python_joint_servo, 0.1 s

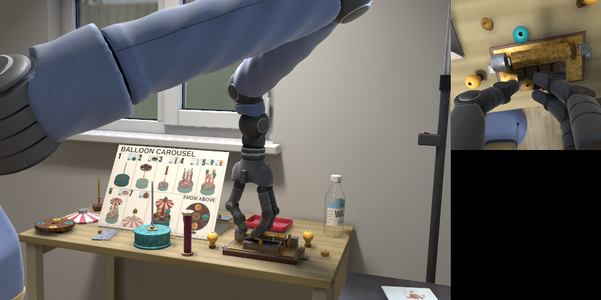R joints 122 41 -134 106 -62 16 -113, 760 -315 74, 1 1 -100, -12 -99 -1, 21, tips 0 -22 177, 15 21 178, -15 21 178. Torso joints 455. Camera -418 -803 446, 89 43 -14, 43 -90 2
arm.servo_j([2.131, 0.711, -2.343, 1.849, -1.083, 0.288, -1.969])
arm.gripper.move(0.021)
arm.move_thumb(0.000, -0.022, 0.177)
arm.move_index(0.015, 0.021, 0.178)
arm.move_middle(-0.015, 0.021, 0.178)
torso.move(0.455)

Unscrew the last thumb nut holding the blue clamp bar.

arm.servo_j([2.108, 0.726, -2.302, 1.839, -1.118, 0.284, -1.575])
torso.move(0.454)
